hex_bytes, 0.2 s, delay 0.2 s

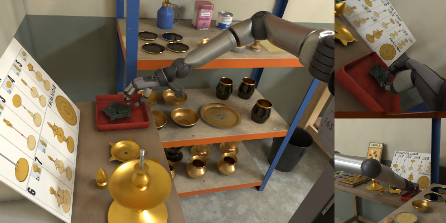R -65 526 741, -41 90 -11, -87 -43 -23, 18, tips 13 23 105, 20 54 105, 5 53 105, -8 34 55. Base. Camera 578, 6 60 80, 99 -10 0

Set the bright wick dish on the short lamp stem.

9E28307EC7EC89F6AECD6800800800800800800800800800800800800800800800
